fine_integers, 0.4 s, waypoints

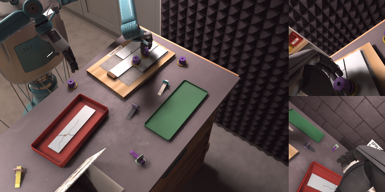R 509 -27 250, 0 0 -100, 100 0 0, 96, tips 15 -12 123, 21 106 124, 4 106 125. L 546 357 69, -1 0 -100, 39 -92 0, 32, tips 15 -23 125, 24 -70 126, 7 -71 126. Base. Camera 1367 -391 1130, -46 41 -79, 69 72 -3
50867,-2720,24967,22212,22209,-2,9600,1502,-1202,12307,2121,10563,12425,404,10632,12533,54631,35681,6885,30782,6185,-96,3206,1531,-2320,12457,2428,-6993,12576,652,-7060,12579,0,0,0

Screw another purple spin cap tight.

50851,-2716,24962,22215,22218,3,9600,1500,-1198,12309,2123,10560,12426,403,10630,12534,54640,35581,6955,27567,15144,12,3233,1560,-2271,12459,2428,-6986,12578,653,-7066,12575,5,-1,0
